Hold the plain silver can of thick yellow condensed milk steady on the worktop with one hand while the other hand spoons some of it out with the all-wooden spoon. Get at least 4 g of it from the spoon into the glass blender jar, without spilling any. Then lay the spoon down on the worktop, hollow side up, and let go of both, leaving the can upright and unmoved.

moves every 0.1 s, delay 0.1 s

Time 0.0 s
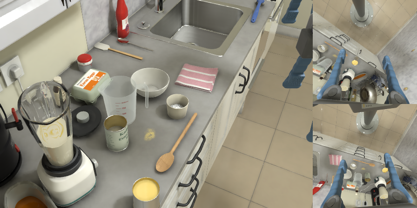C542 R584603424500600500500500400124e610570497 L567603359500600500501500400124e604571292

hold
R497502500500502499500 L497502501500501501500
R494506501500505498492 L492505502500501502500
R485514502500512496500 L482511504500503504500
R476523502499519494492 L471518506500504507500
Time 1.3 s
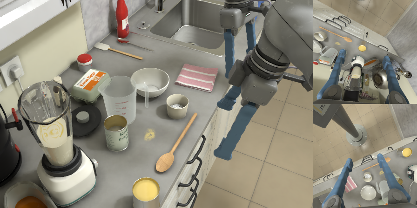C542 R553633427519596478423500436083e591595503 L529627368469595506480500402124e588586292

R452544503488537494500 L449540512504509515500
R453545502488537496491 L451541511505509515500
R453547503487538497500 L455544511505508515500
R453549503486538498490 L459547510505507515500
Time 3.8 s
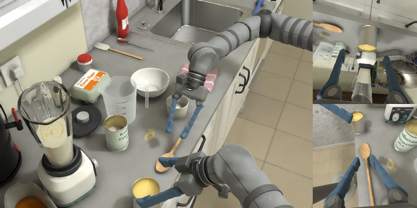C542 R515697428467571437411500546034e598651524 L496687376432567529461500408116e576631283

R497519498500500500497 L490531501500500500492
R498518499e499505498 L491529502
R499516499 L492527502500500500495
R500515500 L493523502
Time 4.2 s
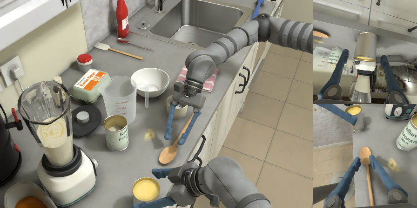C542 R514704427468571437411500546031e598653523 L492698377432567529461500408103e574637285

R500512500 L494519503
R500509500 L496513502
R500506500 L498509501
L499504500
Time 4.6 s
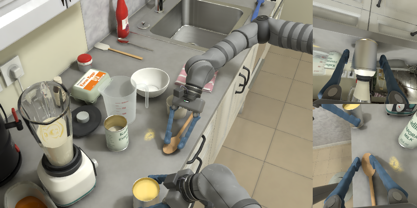C542 R514708427468571437411500546031e598655523 L491704378432567529461500408102e573641287

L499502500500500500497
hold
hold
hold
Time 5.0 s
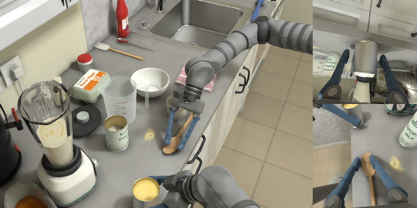C542 R514708427467571437411500546031e598655523 L490705378432567529461500408102e573641287

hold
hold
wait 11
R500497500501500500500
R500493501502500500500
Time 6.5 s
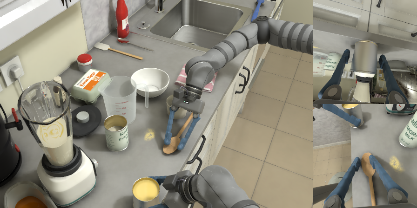C542 R514708427467571438411500546031e598655523 L490705378432567529461500408099e573641287

R501486502504500498500
R502482505506500497500
R505483513510500495500
R509488522513500493500
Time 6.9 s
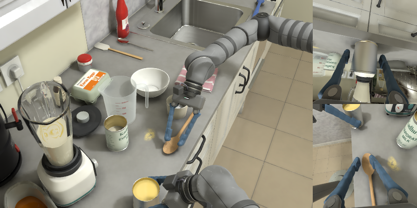C542 R515703429469576442411500546031e596650523 L490705378432567529461500408099e573641287

R511494529514500492500
R511499532514500492500
R511504531513500493500
R510510527512500494500
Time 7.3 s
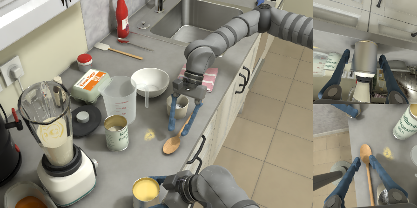C542 R519702440477587456412500547031e596642524 L490705378432567529461500408099e573641287

R507515518509500495500
R503518510
R501517503
R500512501
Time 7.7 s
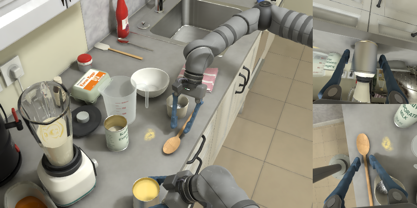C542 R520707444480591463412500547031e596642524 L490705378432567529461500408099e573641287

R500506500
hold
hold
hold
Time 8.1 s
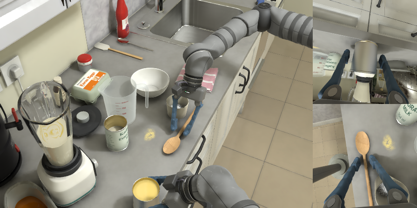C542 R520709444480591463412500547031e596642523 L490705378432567529461500408099e573641287

hold
R500502500
R500503500
R500505500
R500505500
R500505500
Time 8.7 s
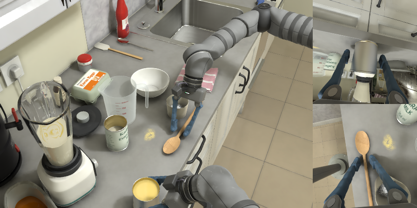C542 R520710444480591463412500547031e596643523 L490705378432567529461500408099e573641287

R500505500
R500505500
R500505500
R500500500
hold
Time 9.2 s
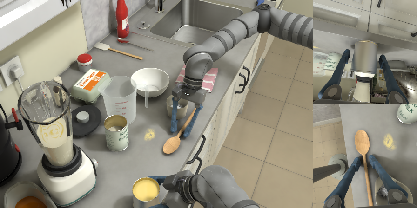C542 R520711444480591463412500547030e596644523 L490705378432567529461500408099e573641287

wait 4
R500501500500500500488 L500500500500500500469
R500502500500500500470
R500503500
hold
hold
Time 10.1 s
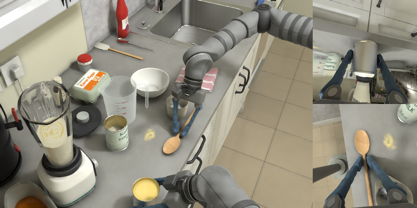C542 R520711444480591463412500547009e596644523 L490705378432567529461500408074e573641287

R500501500
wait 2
R499499498
R498498495
R495497487
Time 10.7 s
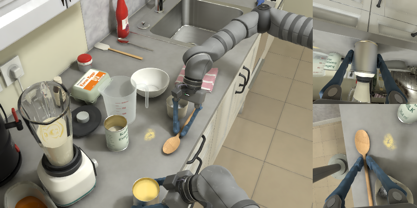C542 R520711444481591463412500547009e595644523 L490705378432567529461500408074e573641287

R492496481
R489497475
R488499472
R488500472
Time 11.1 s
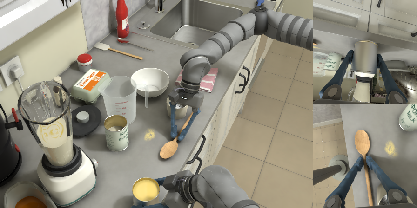C542 R517710436481591463412500547009e590644517 L490705378432567529461500408074e573641287

R490501474
R492502481
R495502487500500501521
R497502494
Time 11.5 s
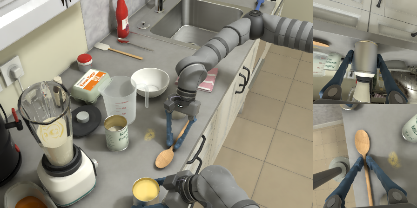C542 R514711429481591463412500547009e585644512 L490705378432567529461500408074e573641287

hold
hold
hold
hold
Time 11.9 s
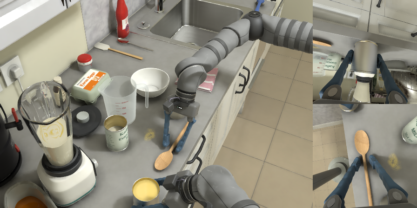C542 R513711428480591463411499547030e585644511 L490705378432567529461500408074e573641287

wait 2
R501501499499500500500
R501500500496500501500
R501499500492501504500
R501498501488501506500
R501496502485501508500
